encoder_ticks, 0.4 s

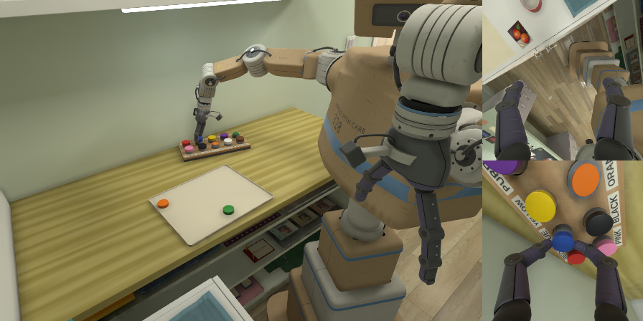R joints 93 53 -125 43 -51 20 21, 466 -628 57, 24 -9 -97, 35 94 0, 34, tips 0 -25 146, 0 26 147. L joints 11 147 22 131 -59 60 -113, 224 341 370, 0 0 -100, 0 -100 0, 126, tips 0 75 146, 0 -74 147. Torso joints 545. Base. Camera 465 595 661, -13 -84 -52, -98 17 -3
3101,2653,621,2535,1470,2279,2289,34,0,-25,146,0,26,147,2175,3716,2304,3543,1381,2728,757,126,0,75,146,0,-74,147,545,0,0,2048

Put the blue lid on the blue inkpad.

3083,2647,625,2527,1483,2280,2293,42,0,-29,146,0,30,147,2176,3716,2304,3543,1381,2728,757,126,0,75,146,0,-74,147,545,0,0,2048
